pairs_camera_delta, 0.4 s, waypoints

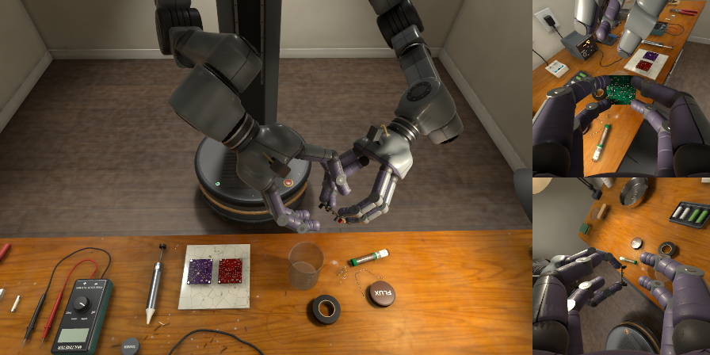R 97 42 582, 71 57 40, -64 77 5, 59, tips 22 -39 175, 22 39 176, -22 39 176, -22 -39 176. L 145 57 657, -64 76 5, -56 -52 64, 31, tips 22 24 175, 22 -27 175, -22 -26 174, -22 27 175. Camera 1473, 1 -63 -77

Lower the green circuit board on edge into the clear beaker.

R: position x=+12 y=+9 z=+14 rotation rx=+0.5 ry=-0.4 rz=+0.3 grip=+1 thumb thumb_x=+0 thumb_y=+0 thumb_z=+0 index index_x=+0 index_y=+0 index_z=+0 middle middle_x=+0 middle_y=+0 middle_z=+0 ring ring_x=+0 ring_y=+0 ring_z=+0 | L: position x=+0 y=+0 z=+0 rotation rx=-0.1 ry=+0.1 rz=+0.0 grip=-15 thumb thumb_x=+0 thumb_y=-9 thumb_z=-3 index index_x=+0 index_y=+14 index_z=-4 middle middle_x=+0 middle_y=+13 middle_z=-4 ring ring_x=+0 ring_y=-15 ring_z=-5
